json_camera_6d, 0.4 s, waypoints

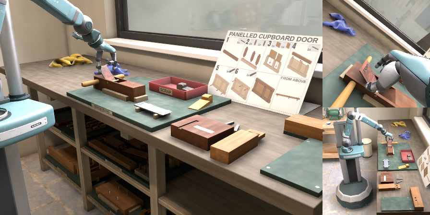R -241 -172 1424, -5 89 44, 75 -26 61, 36, tips 15 11 125, 16 82 126, 6 43 74. Base. Camera 410, -3 -95 -32
{"arm": {"position": [-0.241, -0.172, 1.424], "rotation": [-0.657, -0.363, 0.660, 0.752, -0.259, 0.606], "gripper": 0.036, "thumb": [0.015, 0.011, 0.125], "index": [0.016, 0.082, 0.126], "middle": [0.006, 0.043, 0.074]}, "base": [0.000, 0.000, 0.000]}

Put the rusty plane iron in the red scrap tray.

{"arm": {"position": [-0.244, -0.156, 1.434], "rotation": [-0.659, -0.364, 0.658, 0.750, -0.254, 0.611], "gripper": 0.037, "thumb": [0.015, 0.011, 0.124], "index": [0.016, 0.082, 0.126], "middle": [0.006, 0.043, 0.074]}, "base": [0.000, 0.000, -0.001]}
